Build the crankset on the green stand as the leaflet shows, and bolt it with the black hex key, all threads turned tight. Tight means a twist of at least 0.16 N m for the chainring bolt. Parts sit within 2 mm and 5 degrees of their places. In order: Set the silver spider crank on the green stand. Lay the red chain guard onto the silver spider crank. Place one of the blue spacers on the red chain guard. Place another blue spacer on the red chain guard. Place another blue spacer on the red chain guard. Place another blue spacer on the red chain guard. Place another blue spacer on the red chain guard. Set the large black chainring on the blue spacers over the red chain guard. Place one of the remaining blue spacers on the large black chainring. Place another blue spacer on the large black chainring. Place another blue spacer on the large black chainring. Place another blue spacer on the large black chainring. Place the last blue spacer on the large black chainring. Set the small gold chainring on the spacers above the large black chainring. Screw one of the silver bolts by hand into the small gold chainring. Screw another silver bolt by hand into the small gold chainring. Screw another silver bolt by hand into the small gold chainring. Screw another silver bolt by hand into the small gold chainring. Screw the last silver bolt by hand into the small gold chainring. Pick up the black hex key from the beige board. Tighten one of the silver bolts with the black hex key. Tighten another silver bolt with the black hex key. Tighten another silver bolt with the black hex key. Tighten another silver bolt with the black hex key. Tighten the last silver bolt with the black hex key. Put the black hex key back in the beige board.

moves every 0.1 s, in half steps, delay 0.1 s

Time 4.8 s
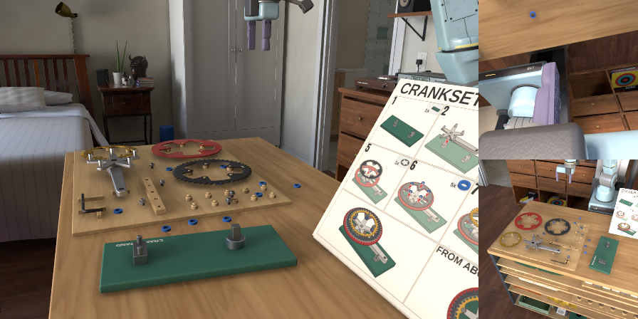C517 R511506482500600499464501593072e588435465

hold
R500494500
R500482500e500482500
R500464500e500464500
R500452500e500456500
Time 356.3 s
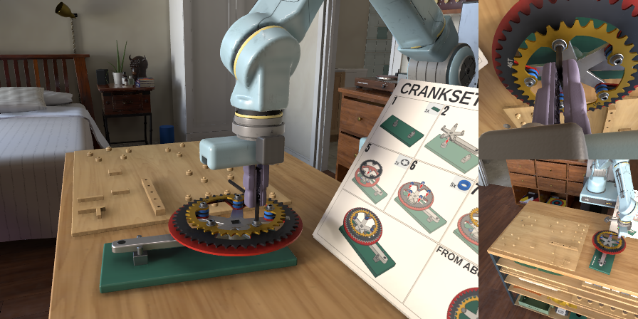C517 R503556381500600499404500473004e546456431

R505500497500602500500
R505500497502600499500e534498467
R505500497502598499500
R504500495502600499500
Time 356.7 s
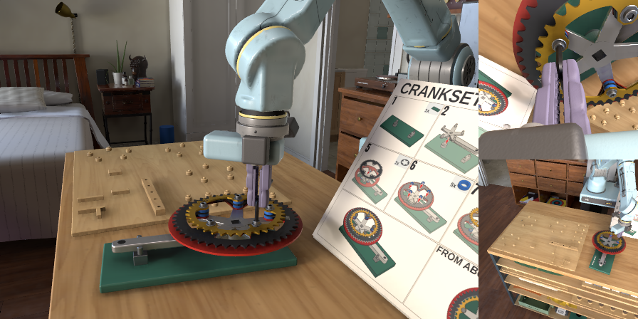C517 R504556381500600499411500546004e553456424

R502500496500598500500
R501500494500600500500
R501500494500602500500
R500500496502600499500
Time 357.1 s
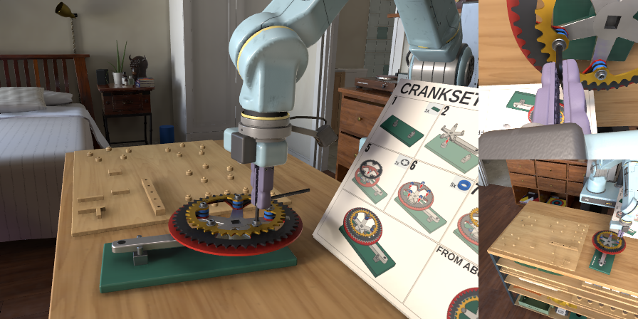C517 R504556379499600500466499594004e559457418

R500500496500600500500
R497500495500600500500
R497500495500600500500
R495500496500600500500
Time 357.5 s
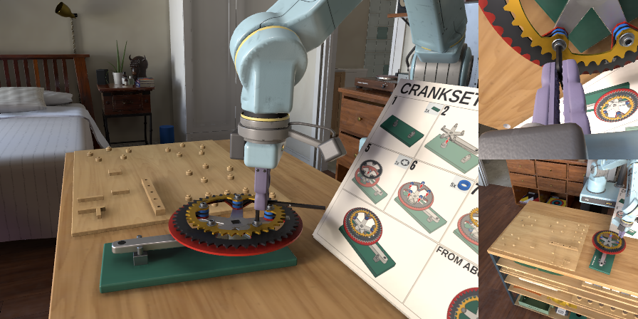C517 R504556378500600502548499588004e564460411

R496500498500600500500
R496500498498600501500
R494500499498602501500e523526469
R494500499500600500500
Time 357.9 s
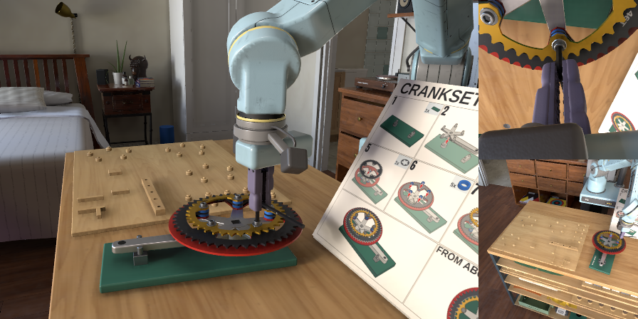C517 R503556378500600501595499531004e569465405

R496500500500600500500
R496500500498600501500
R497500502498598501500
R497500502500596500500
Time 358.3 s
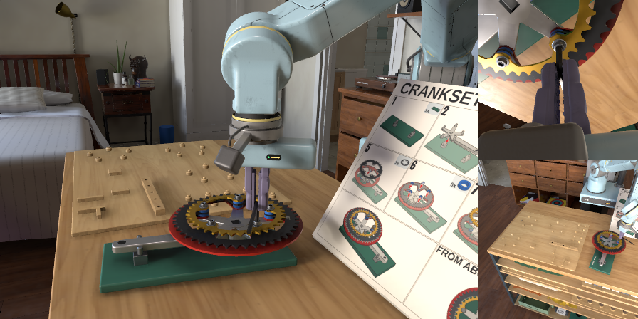C517 R502555378501600501590499457004e573471400

R497500502500580500500
R498498501500560500500
R500492500
R500484500498496501500
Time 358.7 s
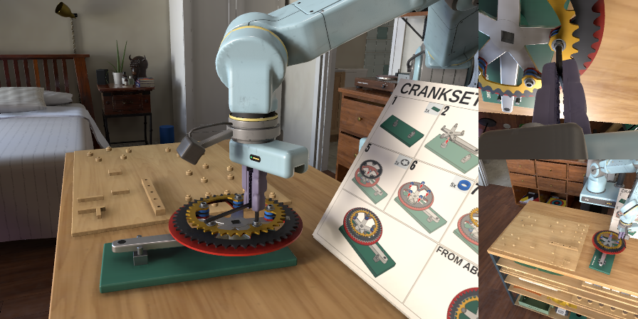C517 R501555379502600501564499423004e575475397

R501480497498470501500
R502486499500450500500
R502496499500428500500
R503498498500408500500
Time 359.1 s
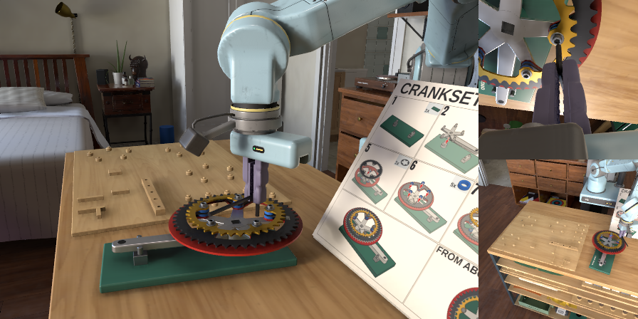C517 R501553378501600500582499442004e573470400

R503500498500400500500
R503500498500400500500
R504500500500402500500
R506498499500402500500
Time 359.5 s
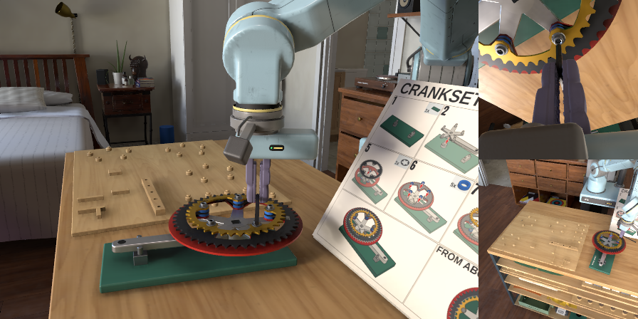C517 R502553378501600501599499513004e569464406

R504498500500400500500
R506500501500400500500
R505500504500402500500
R505500504500400500500
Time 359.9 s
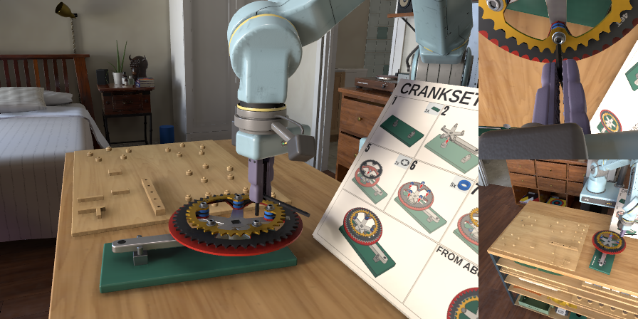C517 R504553378500600501564499577004e565459412

R502498503500400500500e483486522
R502500503501400502500
R503500505501400502500
R501500506500400500500
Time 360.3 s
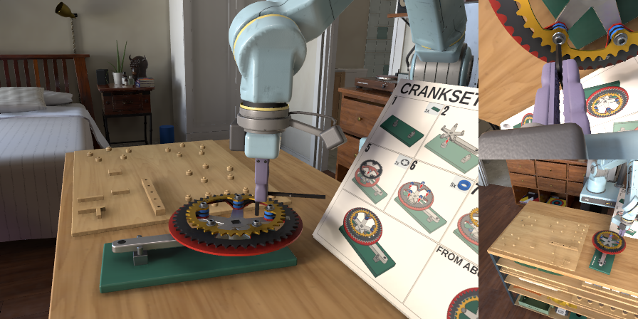C517 R504553379499600501493499600004e561456417

R499500506500402500500
R499500506500400500500
R499498506500398500500
R498500504500400500500
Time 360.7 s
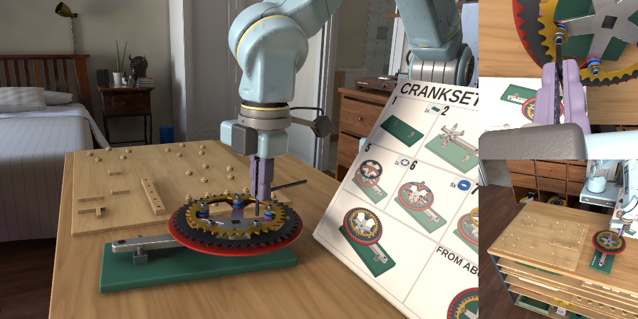C517 R504553380499600500427500569004e555454424

R495500503500400500500
R495500503500400500500
R495500503500400500500
R496500500500402500500
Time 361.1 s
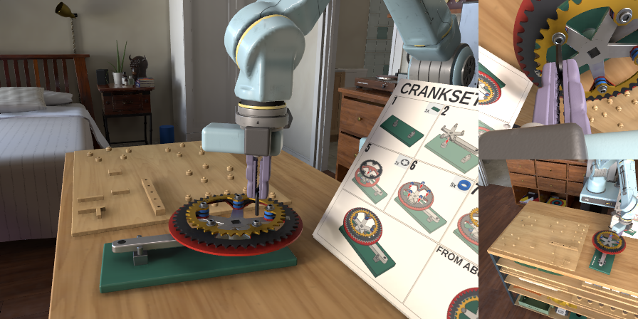C517 R503553381500600499400500500004e548454430

R496500500499400498500
R494500499499400498500
R494500499500402500500
R496500498498404501500
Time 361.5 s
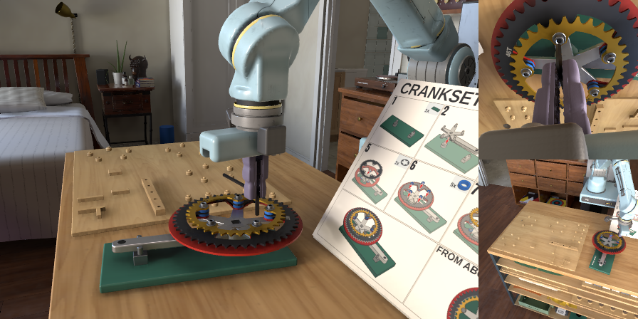C517 R502553381501600499427501432004e542457435

R496500498498418501500
R497500499500440500500
R499500498500466500500
hold
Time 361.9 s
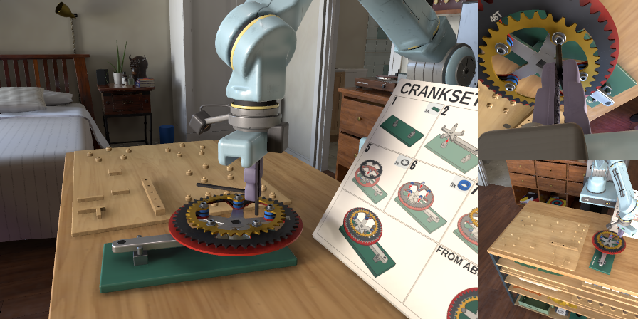C517 R502553380501600499474500403004e539458438

R500500500500498500500
hold
hold
R500508500
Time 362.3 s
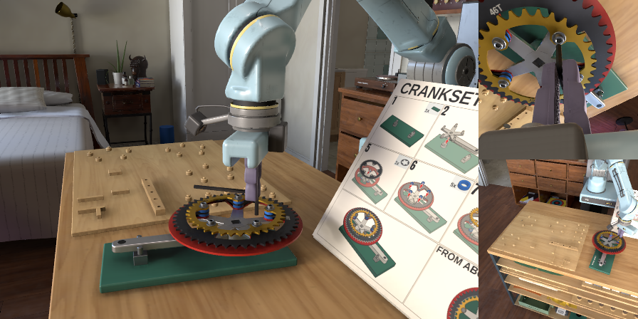C517 R502553380501600499475500403004e539458438

R500514500
R500516500
R500512500500502500500
R500506500500508500500
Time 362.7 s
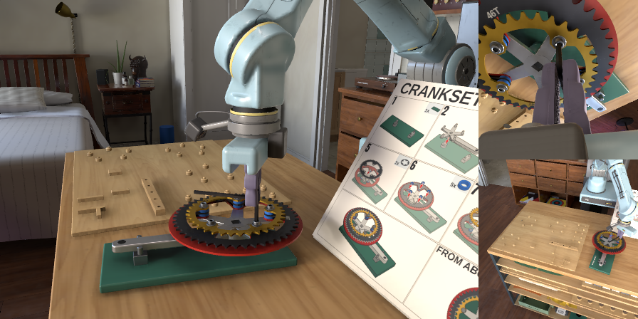C517 R502555380502600499475500403004e538460437

R500502500500514500500
R501498502500530500500
R501498502500550500500
R502500503500574500500
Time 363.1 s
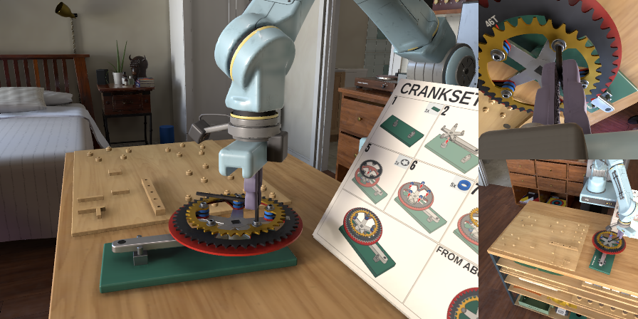C517 R502556381502600499458500409004e540459436

R504500502501590502500
R504500502503598501500
R506500501502600499500
R506500501500600500500
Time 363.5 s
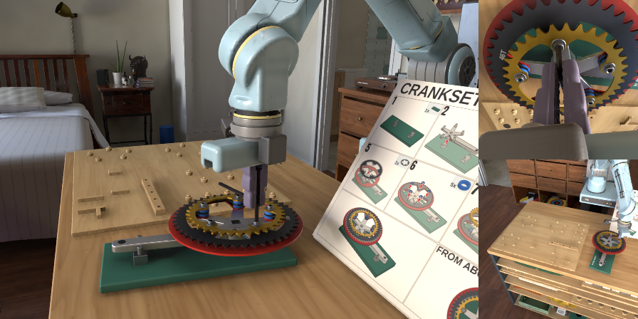C517 R503556381501600499411500455004e545457432

R506500501501600502500
R504500500503600501500e534496467
R503500498502598499500
R505500497500598500500
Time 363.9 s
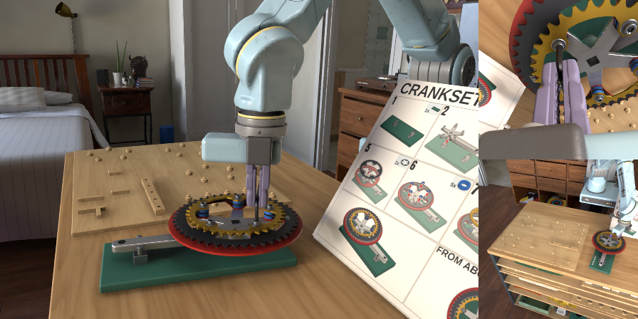C517 R504556381500600499404500529004e551456426

R504500495500602500500
R502500496502600499500
R501500494502600499500
R501500494500598500500
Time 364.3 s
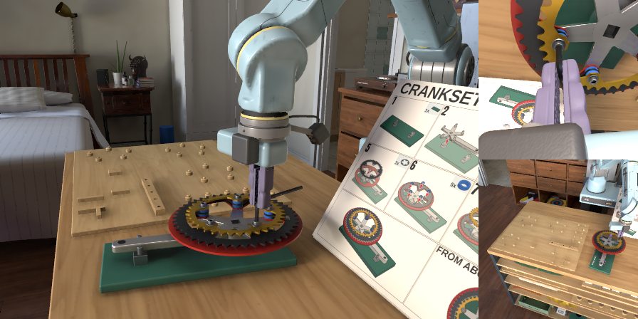C517 R504556380499600500450499587004e557457419

R500500496500598500500
R500500496500600500500
R499500494500602500500
R497500495500598500500e528520466
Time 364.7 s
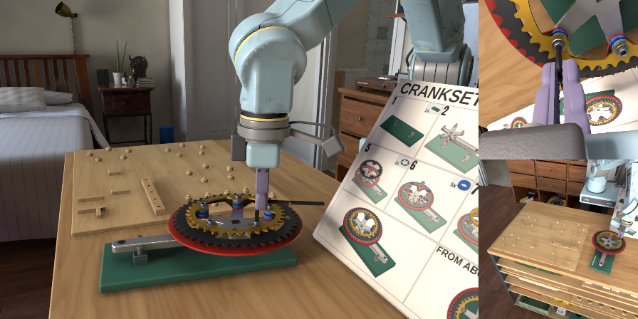C517 R504556379499600501523499597004e563459413

R497500495500600500500
R496500498500600500500
R494500499500600500500
R494500499500600500500
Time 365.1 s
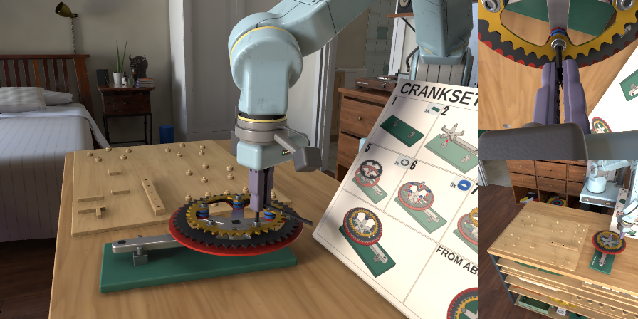C517 R503556378501600502588499547004e568464406

R496500500500600500500
R496500500498600501500
R494500501498602501500
R495500503500598500500
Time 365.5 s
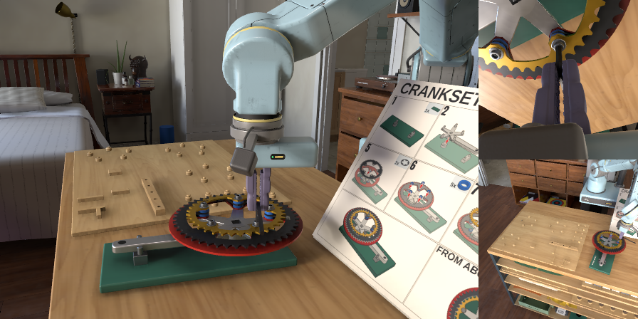C517 R502556378502600501597499474004e571470401

R497500502501596502500
R498500504501582502500
R499498503500562500500
R498492501
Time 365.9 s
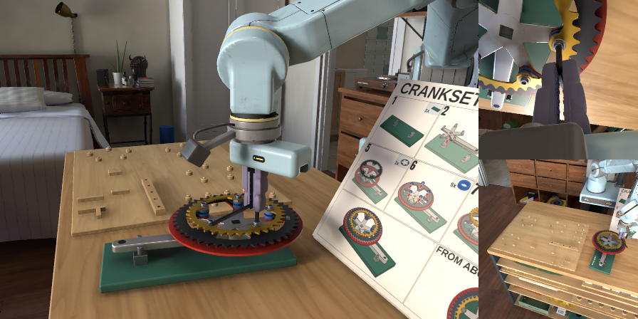C517 R501556379502600500568499427004e574474397

R500484500500498500500
R501482497498470501500
R502486496498448501500
R502494499500426500500
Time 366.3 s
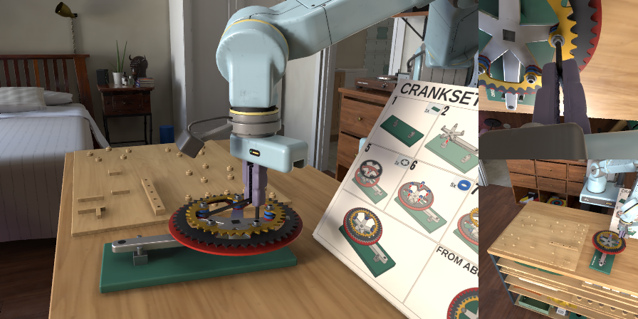C517 R501553378501600500573499432004e574471399

R503498498500410500500
R503500498500402500500
R505500497500400500500e485478518
R506500499500402500500
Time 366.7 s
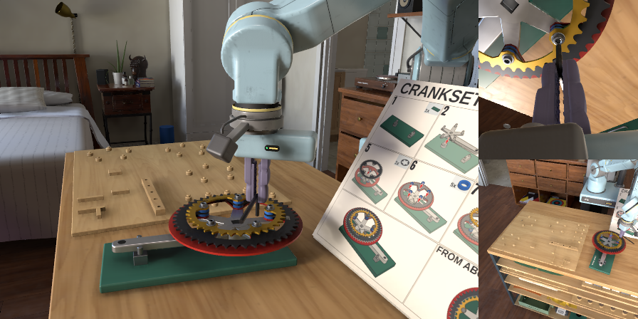C517 R502553378501600500600499493004e571466404

R506500499500402500500
R504498502500400500500
R504498502500400500500
R504500502501402502500
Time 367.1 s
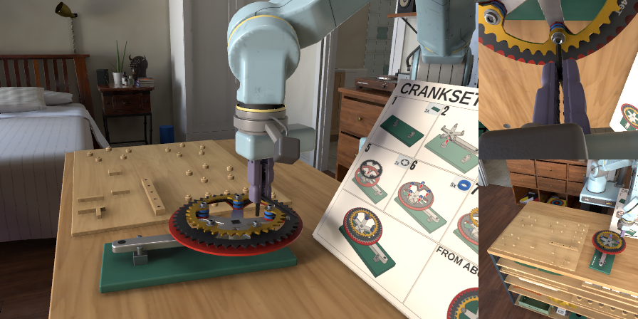C517 R503552378500600501572499570004e567460409

R505500504501400502500
R505500504500400500500
R503500505500400500500
R500500504500400500500
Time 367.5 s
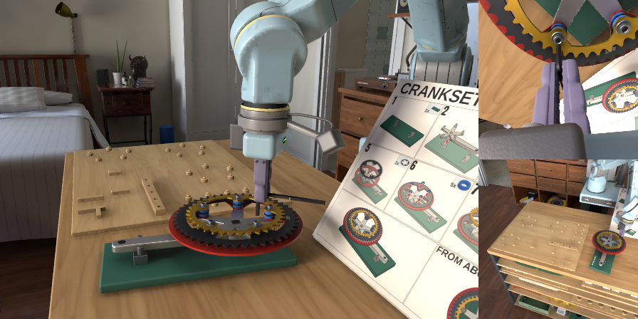C517 R504553379499600500504500600004e562456416

R500498504500402500500
R499500506500402500500
R499500506500400500500
R498500504500400500500
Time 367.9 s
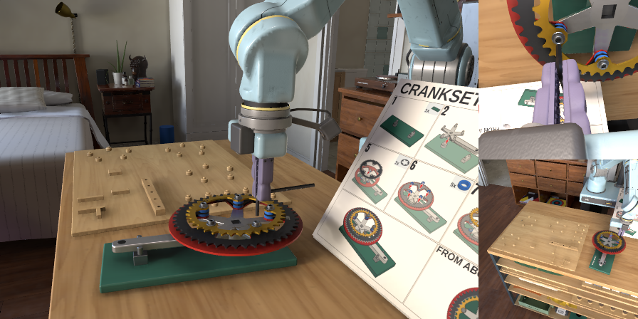C517 R504553380499600500436500576004e556454423

R498498504500400500500
R495500503500398500500
R495500503500398500500
R495500503500400500500
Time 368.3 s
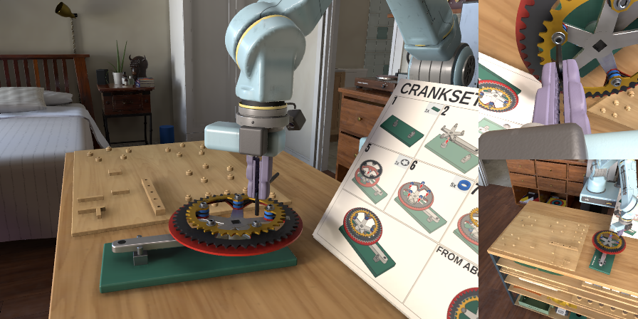C517 R503553381500600499401500511004e550454429

R496500500500402500500
R496500500500400500500
R494500499500400500500
R494500499499400498500
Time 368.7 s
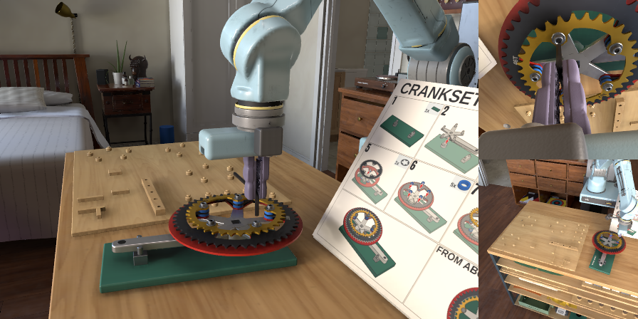C517 R502553381501600500415500448004e544456434

R496500498499402498500
R496500498498420501500
R498500497498438501500
R499500498500466500500
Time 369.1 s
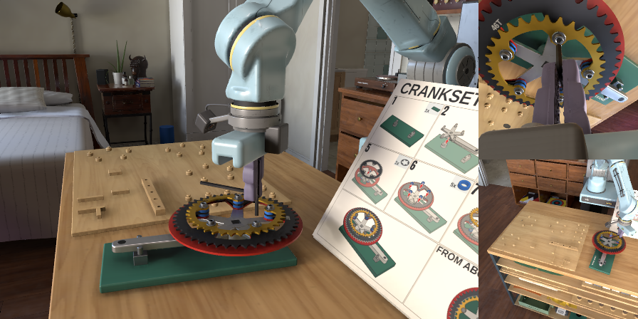C517 R502553380501600499464500407004e539458438

hold
R502500499500498500500
hold
R500502500
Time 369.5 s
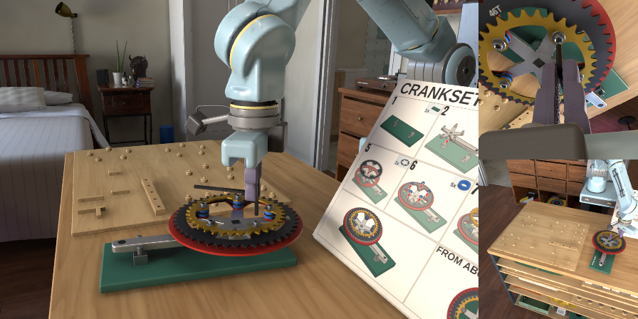C517 R502553380501600499474500404004e539458438

R501508502500504500500
R501514502500506500500
R502516499
R502512499500502500500
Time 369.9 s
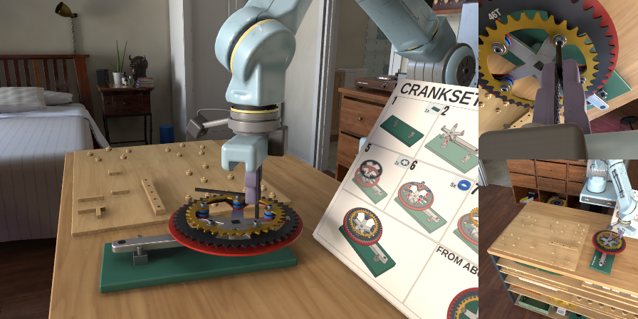C517 R502555380502600499471500404004e539460437

R500506500500506500500
R500500500500514500500
R501498502500530500500
R501498502500548500500
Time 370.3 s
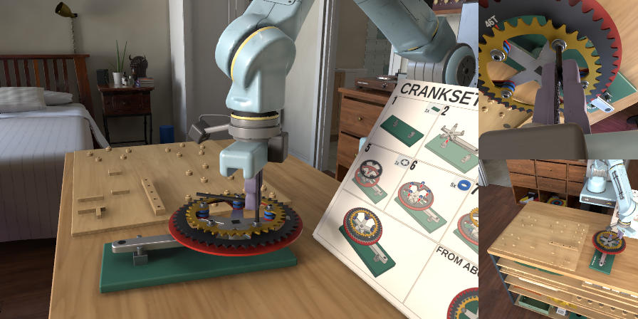C517 R502556380501600499464500407004e539459437

R504498502500572500500e522490482
R504500502500590500500
R506500501500598500500
R506498501502598499500
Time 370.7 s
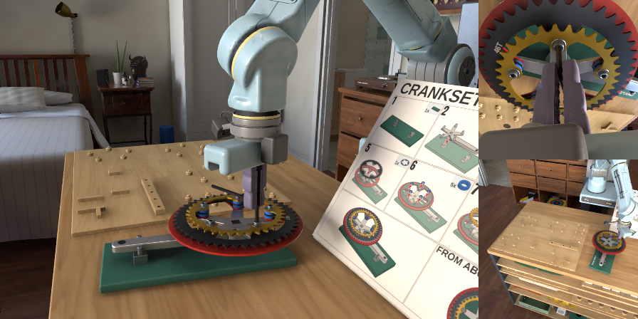C517 R503556381501600498413500450004e544457433

R506498501502596499500
R504500500500598500500
R506500499500600500500
R505500497502600499500
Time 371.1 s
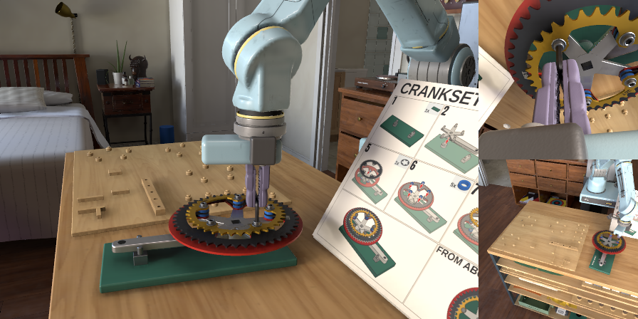C517 R504556381500600498402500521004e550456428

R505500497502600499500
R502500496502598499500
R502500496502598499500
R502500496502600499500e535506465
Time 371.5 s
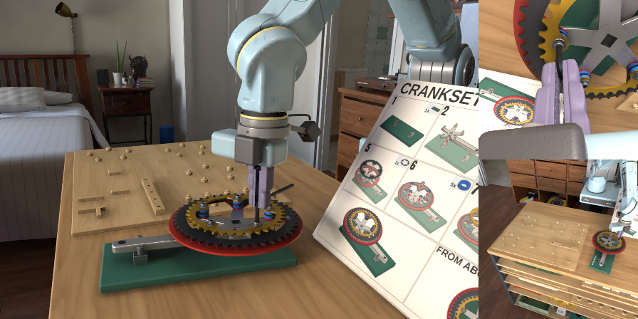C517 R504556380500600500434500575004e556456421

R501500494500600500500
R500500496501598502500
R500500496502598499500
R497500495500598500500
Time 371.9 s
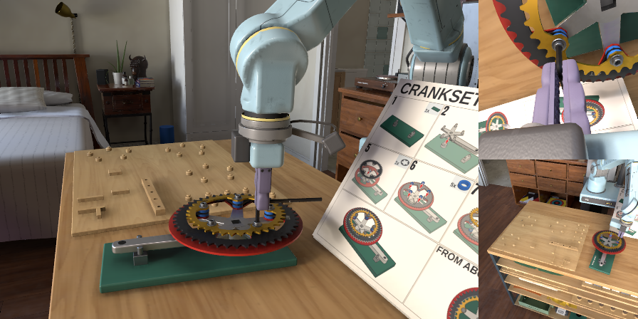C517 R504556379499600501513499599004e562459414

R497500495500598500500
R498500497500596500500
R496500498500598500500
R496500498500596500500
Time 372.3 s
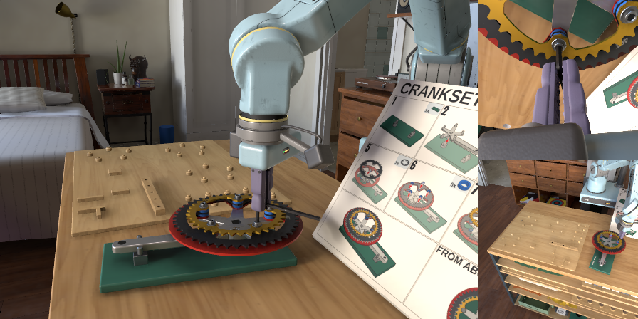C517 R504556378500600502570499572004e567463408

R494500499500598500500
R494500499500598500500
R496500500498598501500
R497500502498600501500
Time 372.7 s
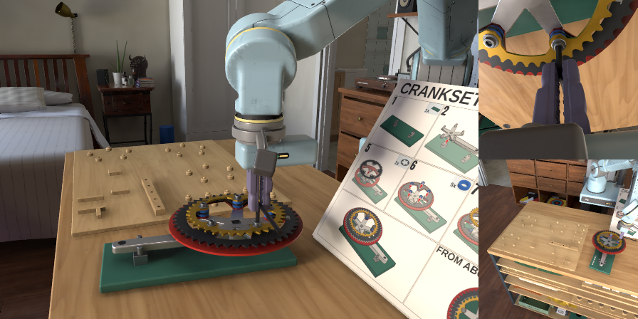C517 R502556378501600502600499506004e571468402

R497500502500596500500
R497500502500598500500
R497500502500598500500e521536473
R498500504500598500500
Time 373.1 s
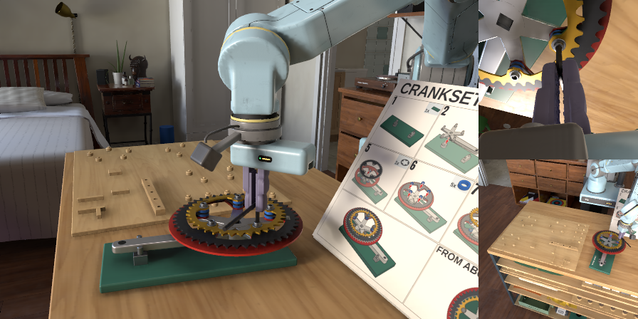C517 R501556379502600500572499430004e574474397

R499500503501588502500
R500500504501574502500
R502500503500560500500
R501500502500544500500
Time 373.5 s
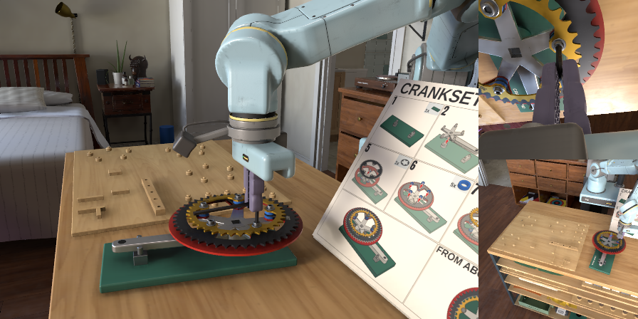C517 R501556380501600500523499403004e578480394

R501500502500524500500
hold
R500500500499504498500
hold
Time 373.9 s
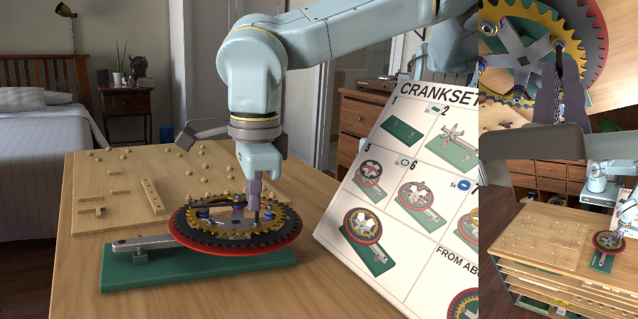C517 R501556380501600500513500401004e578481393

hold
R501500497500484500500
R501500497499470498500
R498502497499478487500
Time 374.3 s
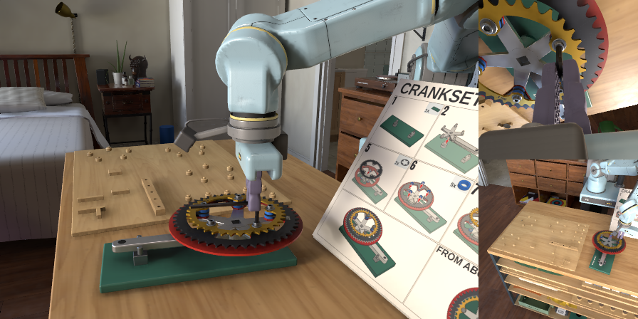C517 R501556380501600500521500402004e577480394

R496502498502494477510
R494502499501500483508
hold
hold
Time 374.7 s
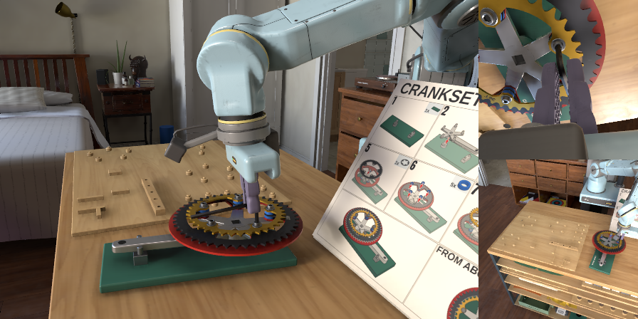C517 R500556379513599501526497404014e570481396

hold
R499498503
R499494506
R498482504
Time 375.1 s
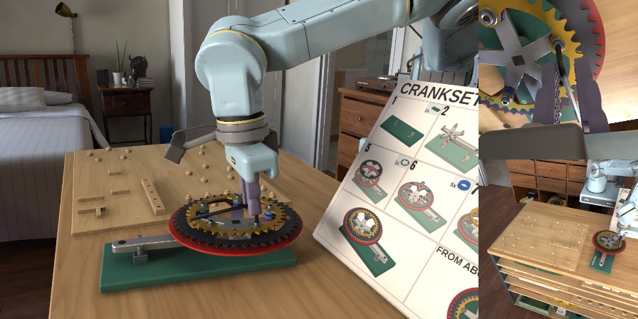C517 R500556380512599500526497404014e570480396

R498470501
R497468499488502496500
R492476498474504492500
R486486499460506489500
